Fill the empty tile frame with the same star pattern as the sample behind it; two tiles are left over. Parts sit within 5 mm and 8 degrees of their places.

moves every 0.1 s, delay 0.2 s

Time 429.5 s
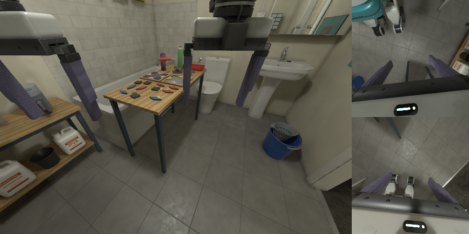C537 R522540319500600500600500496128e580486274 L436539304500600500400500503128e387484248 E502537

hold
R500498500 L500498500
R500494500e500494500 L500494500e500494500
R500488500e500487500 L500488500e500487500
R500483500e500482500 L500483500e500482500
R500479500e500480500 L500479500e500480500
R500474500e499478500 L500474500e501478500
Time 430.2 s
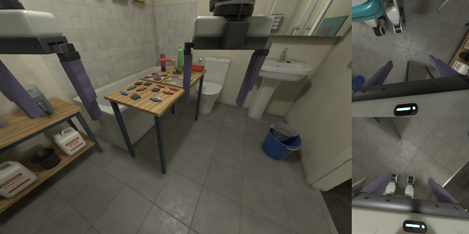C537 R522540319500600500600500496128e580485274 L436539304500600500400500503128e387483248 E502537

R500474500e499478500 L500475500e501478500
R500478500e499479500 L500478500e501479500
R500480500e500480500 L500480500e500480500
R500481500e500480500 L500481500e500480500
R500481500e500480500 L500481500e500480500
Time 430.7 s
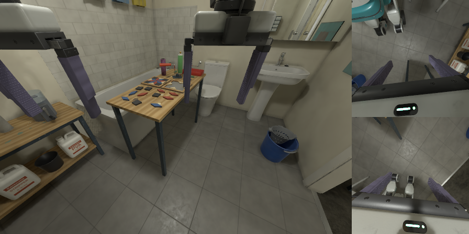C537 R522538319500600500600500496128e580486274 L436538304500600500400500503128e387484248 E502537

R500480500e500480500 L500480500e500480500
R500481500e500480500 L500480500e500480500
R500481500e500480500 L500480500e500480500
R500480500e500480500 L500480500e500480500
R500480500e500480500 L500481500e500480500
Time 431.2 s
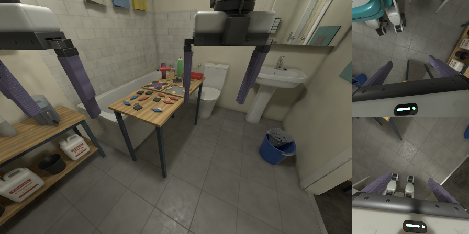C537 R522538319500600500600500496128e580485274 L436538304500600500400500503128e387483248 E502537

R500480500e500480500 L500480500e500480500
R500480500e500480500 L500480500e500480500
R500480500e500480500 L500481500e500480500
R500481500e500480500 L500481500e500480500
R500483500e501481501 L500482500e499481500
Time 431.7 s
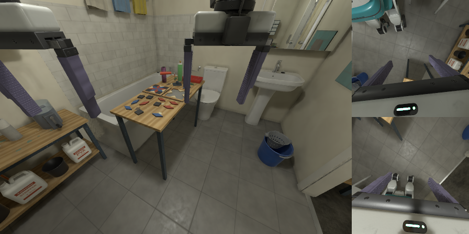C537 R522538319500600500600500496128e580485274 L436538304500600500400500503128e387483248 E502537

R500487500e502482501 L500487500e498482501
R500493500e502489501 L500494500e498489501
hold
hold
hold
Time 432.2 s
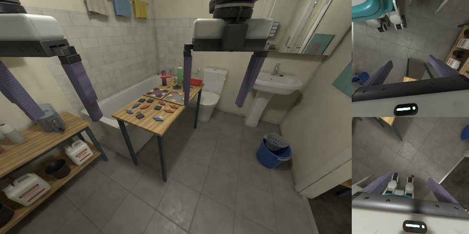C537 R522540319500600500600500496128e580486274 L436540304500600500400500503128e387484248 E502537

hold
hold
L500499500 E499507
E495526
E492546
E491553
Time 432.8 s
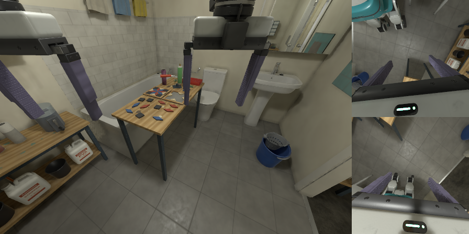C540 R521539320500600500600500497128e580485276 L435538304500600500400500502128e387482247 E502540

E493539
hold
hold
hold
hold
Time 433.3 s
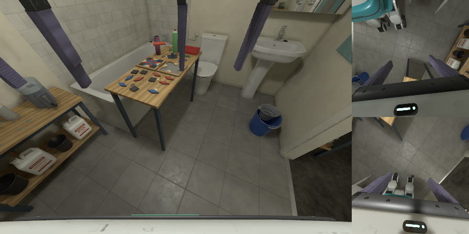C550 R518536323500600500600500500128e578481280 L433535304500600500400500499128e386479246 E500550

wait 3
B504500496
B512500489
B521500481
B529499473
R501501501 L501501502 B536499466
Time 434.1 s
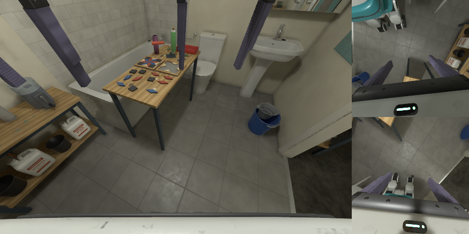C550 R518536323500600500600500500128e579481281 L433535304500600500400500499128e386479247 E500550

B543498460
L501500501 B550498454
B555497448
L501500502 B560497444
B564497440
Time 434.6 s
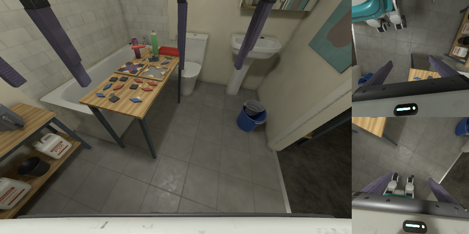C550 R518536323500600500600500500128e579481280 L433535304500600500400500499128e386479246 E500550

R501500501 B566496437
R501500501 B568496436
B569496435
B569496435
B568496436
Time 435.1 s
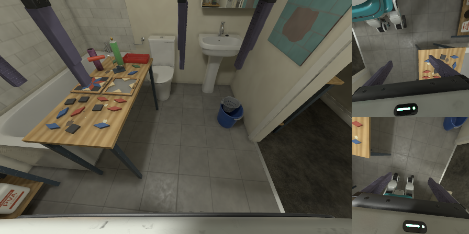C550 R518536323500600500600500500128e579482280 L433535304500600500400500499128e387479246 E500550

B566496438
B563496441
B559497445
B554497450
B548498455
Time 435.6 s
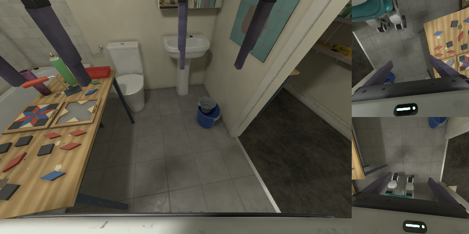C550 R518536323500600500600500500128e580481281 L433535304500600500400500499128e387479252 E500550

B541499461
B533499468
L499500498 B526499475
B518500483
R499500499 B510500491
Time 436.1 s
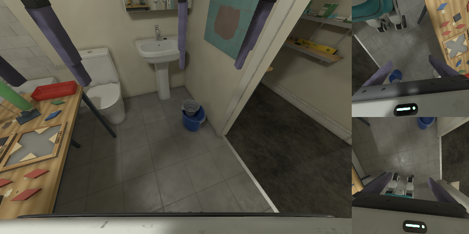C550 R518536323500600500600500500128e579481280 L433535304500600500400500499128e387479248 E500550

B504500498
L499499498 B506500505
B513500512
B522500519
B530501525
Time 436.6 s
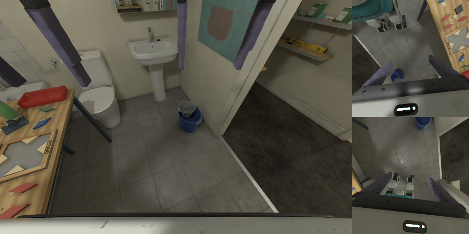C550 R518536323500600501600500500128e578482281 L433535304500600500400500499128e386479247 E500550

R499500502 B537501531
B544501536
B549502541
R500501501 B554503546
B559503550
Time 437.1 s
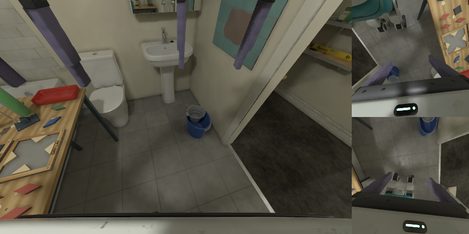C550 R518536323500600500600500500128e578481280 L433535304500600500400500499128e386479246 E500550

L498500500 B563503553
B566503556
R499500501 B568504558
B569504560
B570504560
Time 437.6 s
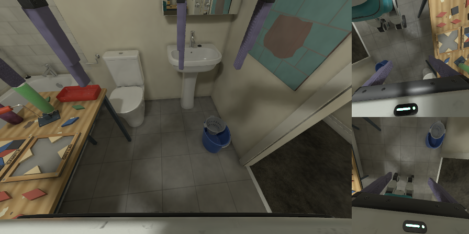C550 R518536323500600500600500500128e578481280 L433535304500600500400500499128e386479246 E500550

B570504560
B569504559
B567503557
B565503555
R500500499 B561503552
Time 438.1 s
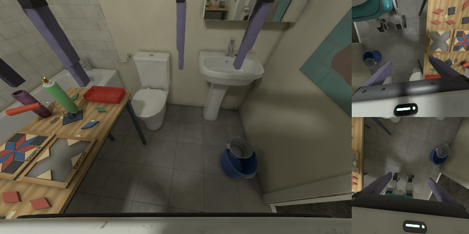C550 R518536323500600500600500500128e578481280 L433535304500600500400500499128e386479246 E500550

B556503548
L500500499 B551502544
B546502540
B540501534
B533501528
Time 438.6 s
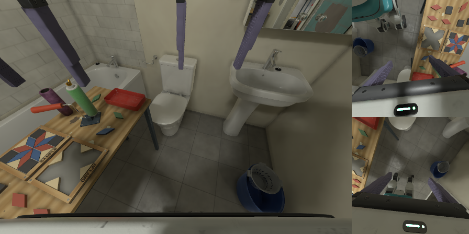C550 R518536323500600500600500500128e578481280 L433535304500600500400500499128e386479246 E500550

B526500522
R501499498 B518500516
L501500499 B510500509
B504500504
B501500506
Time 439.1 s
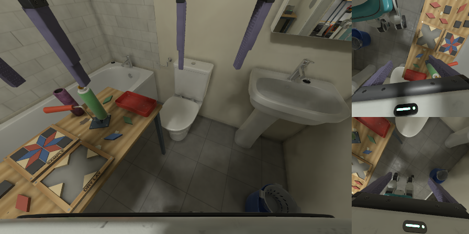C550 R518536323500600500600500500128e578481280 L433535304500600500400500499128e386479246 E500550

L500499500 B502500514
B504500523
B506500532
L499501500 B507500541
R499500500 L499500499 B508501549
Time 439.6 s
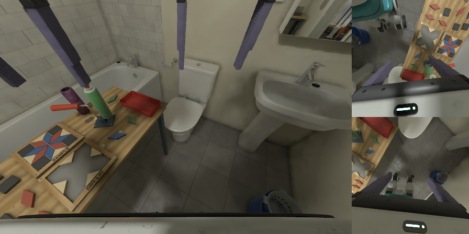C550 R518536323500600500600500500128e577481282 L433535304500600500400500499128e386479245 E500550

B509501555
B509501561
B510500567
R500500500 B511500572
B512501576
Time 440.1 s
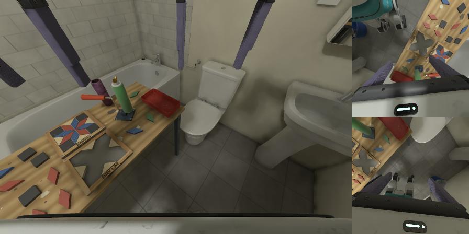C550 R518536323500600500600500500128e576481283 L433535304500600500400500499128e385479243 E500550

B513501578
R499500500 B513501580
B512501581
L500500499 B512501580
L499500499 B512501579
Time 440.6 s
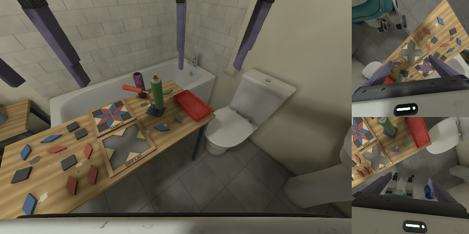C550 R518536323500600500600500500128e578482280 L433535304500600500400500499128e386479246 E500550

B512501577
B512501574
B511500569
B510500564
B509501558
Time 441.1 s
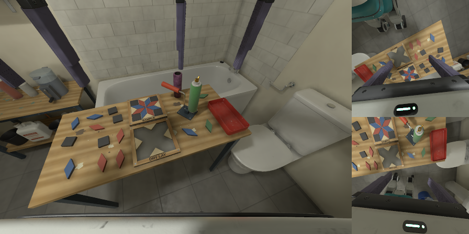C550 R518536323500600500600500500128e576482283 L433535304500600500400500499128e385480243 E500550

B508501551
B507500544
R501500500 L501500500 B506500536
B504500528
R501500500 B503500519
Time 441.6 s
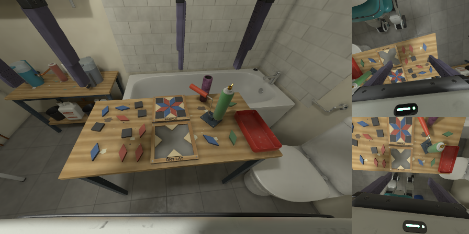C550 R518536323500600500600500500128e578482280 L433535304500600500400500499128e386479246 E500550

L501500500 B502500510
hold
R501500500
hold
hold
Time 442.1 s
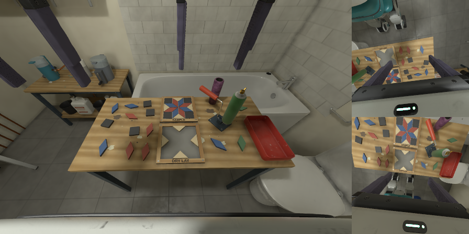C550 R518536323500600500600500500128e578482280 L433535304500600500400500499128e386479246 E500550

hold
hold
B501500500
B509500497
B524500493
B539500490
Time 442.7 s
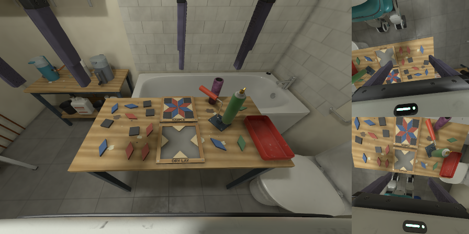C550 R518536323500600500600500500128e579482281 L433535304500600500400500499128e386479247 E500550

B548499488
B549499487
B542500489
B529500492
B512500497
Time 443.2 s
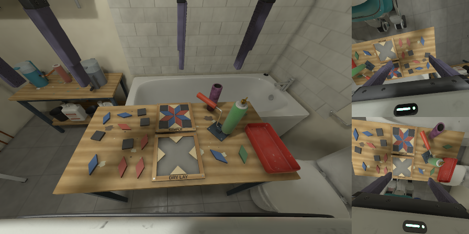C550 R518536323500600500600500500128e578481280 L433535304500600500400500499128e386479246 E500550

hold
hold
hold
hold
hold
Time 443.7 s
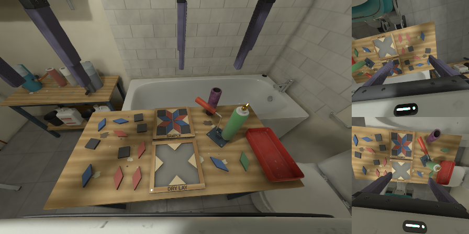C550 R518536323500600500600500500128e578482281 L433535304500600500400500499128e386479246 E500550

hold
hold
hold
hold
L499501501
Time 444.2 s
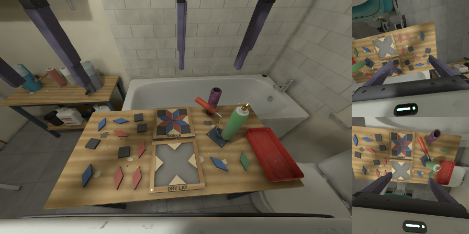C550 R518536323500600500600500500128e578482280 L433535304500600500400500499128e386479246 E500550

L498502503501500500500
L496505507502501500500
L494508511504502501500e499500498
L491510515505502501500e499500496
L489511518506503501500e498501497
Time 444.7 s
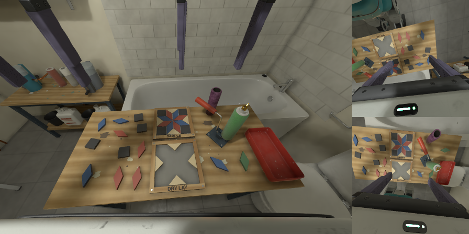C550 R518536323500600500600500500128e578482280 L432537306500600502400500501128e385480246 E500550

L486514521507504501500e496502497
L482517524508504502500e496502496
L479518525509506503500e496503495
L477519527510508504500e495504495
L474521528511509505500e494504495
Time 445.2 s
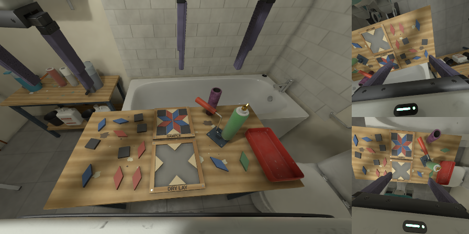C550 R518536323500600500600500500128e579482280 L423546318497599516400496509128e384481244 E500550

L472522528511510506500e494504494
L471523526512513507500e494505493
L471524525512515509500e493506493
L472525522511517510500e493506493
L474526519511519510500e493506492
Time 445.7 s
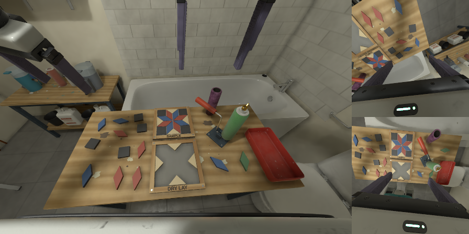C550 R518536323500600500600500500128e578482280 L409557332492593535405483526128e380484241 E500550

L476525516511522511500e492506491
L478521515512525513500e491508489
L481511514515526514500e490510485
L485498515517526515500e489511481
L489486515518525517500e488513479
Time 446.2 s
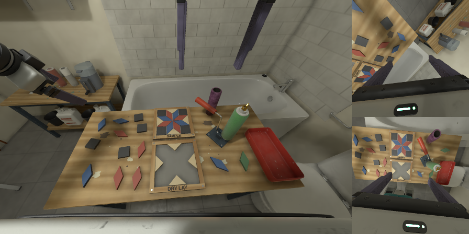C550 R518536323500600500600500500128e578482280 L395570342493581558429455555128e375488236 E500550

L494478514519524518500e489515479
L501475512520525519500e489517479
L508476509520525520500
L515478505519526520500
L522480502519527521500
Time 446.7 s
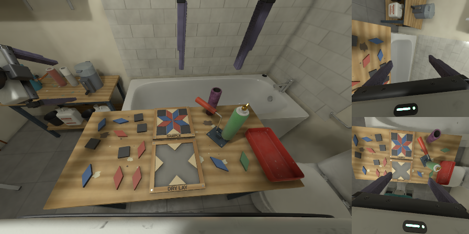C550 R518536323500600500600500500128e578482280 L393561349505555583479419555128e369497224 E500550

L528482499520527522500
L531484497520527522500
L531488495520528522500
L531494492519528523500e492526500
L531501489518528523500
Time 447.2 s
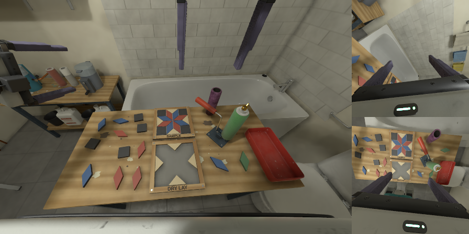C550 R518536323500600500600500500128e578482280 L408550348537528588541410511128e364510219 E500550

L529510486517528524500e493527507
L527519483516528525500e494526509
L525527481515527526500e495525509
L520535479513527526500e496524511
L515541479511527526500e497522514
